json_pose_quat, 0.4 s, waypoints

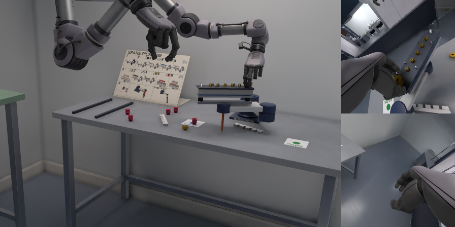R 480 -320 408, 1 0 -100, 100 -1 1, 32, tips 15 23 124, 23 71 125, 5 71 125, -11 40 66, -27 37 59. L 570 317 229, 0 0 -100, -10 99 0, 33, tips 16 -23 124, 23 -70 125, 5 -71 125, -11 -41 64, -27 -38 58. Base. Camera 1003 -1310 564, -42 86 -28, 89 45 3
{"right": {"position": [0.480, -0.320, 0.408], "rotation": [0.000, 0.710, 0.705, 0.003], "gripper": 0.032, "thumb": [0.015, 0.023, 0.124], "index": [0.023, 0.071, 0.125], "middle": [0.005, 0.071, 0.125], "ring": [-0.011, 0.040, 0.066], "little": [-0.027, 0.037, 0.059]}, "left": {"position": [0.570, 0.317, 0.229], "rotation": [0.002, -0.052, 0.999, -0.001], "gripper": 0.033, "thumb": [0.016, -0.023, 0.124], "index": [0.023, -0.070, 0.125], "middle": [0.005, -0.071, 0.125], "ring": [-0.011, -0.041, 0.064], "little": [-0.027, -0.038, 0.058]}, "base": [0.000, 0.000, 0.000]}

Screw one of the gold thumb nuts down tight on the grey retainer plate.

{"right": {"index": [0.023, 0.070, 0.125], "ring": [-0.012, 0.040, 0.065], "little": [-0.027, 0.038, 0.059]}, "left": {"rotation": [0.002, -0.195, 0.981, -0.001], "gripper": 0.032, "thumb": [0.015, -0.023, 0.124], "index": [0.022, -0.070, 0.125], "ring": [-0.012, -0.040, 0.066], "little": [-0.027, -0.038, 0.059]}}
